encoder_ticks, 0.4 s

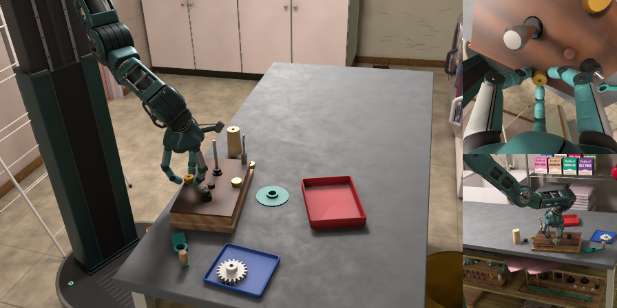R joints 11 34 47 29 -108 50, 509 -35 68, 0 -1 -100, 52 -85 1, 33, tips 0 -25 152, 22 13 152, -21 12 152. Torso joints 822. Base. Camera 1317 -667 747, -61 60 -52, 73 68 -7
2177,2439,2580,2383,819,2615,33,0,-25,152,22,13,152,-21,12,152,822,0,0,2048

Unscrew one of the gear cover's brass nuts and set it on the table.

2208,2289,2839,2502,1049,3114,33,0,-24,152,22,13,152,-21,12,152,822,0,0,2048
